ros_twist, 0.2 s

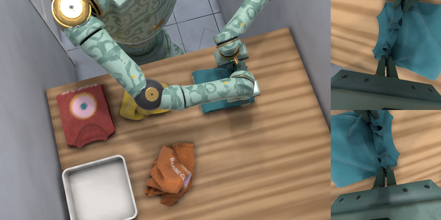R 542 35 57, 8 24 -97, 54 81 24, 7. L 439 103 55, 22 16 -96, -52 -82 -26, 6. Base. Camera 608 -418 1302, -18 17 -97, 72 70 -1

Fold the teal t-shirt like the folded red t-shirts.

right_twist: {linear: {x: 0.017, y: 0.024, z: -0.051}, angular: {x: 0.03, y: -0.01, z: 0.01}}
right_gripper: {position: 0.007}
left_twist: {linear: {x: 0.015, y: 0.024, z: -0.047}, angular: {x: 0.00, y: 0.00, z: 0.00}}
left_gripper: {position: 0.007}
cmd_vel: {linear: {x: 0.000, y: 0.000}, angular: {z: 0.00}}
